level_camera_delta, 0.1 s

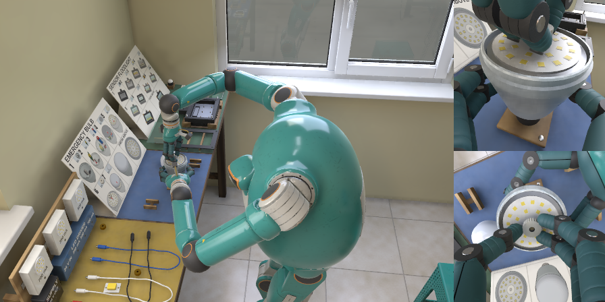R -226 1095 1367, -1 100 1, -41 0 -91, 15, tips 0 -16 145, 12 17 147, -12 15 147. L -230 1160 1363, -20 27 94, 98 0 20, 70, tips 0 48 145, 12 -41 147, -12 -38 147. Base. Camera 1244, -2 62 79, 100 2 0

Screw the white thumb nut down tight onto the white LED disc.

R499501500501458499505t500498500i500502500m500503500 L500500500500500500485t500482498i500517497m500511498
